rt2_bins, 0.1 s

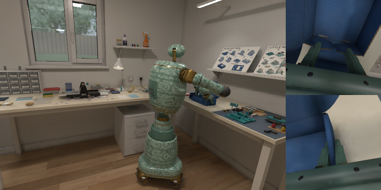R 526 -114 30, 68 -3 -74, -3 -100 1, 9. L 524 95 73, 2 1 -100, -100 2 -2, 57. Base. Camera -795 -1231 501, 40 88 -26, 91 -40 4

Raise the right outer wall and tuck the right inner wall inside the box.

0 128 128 127 128 128 128 236 128 128 128 128 128 128 120 128 128 128
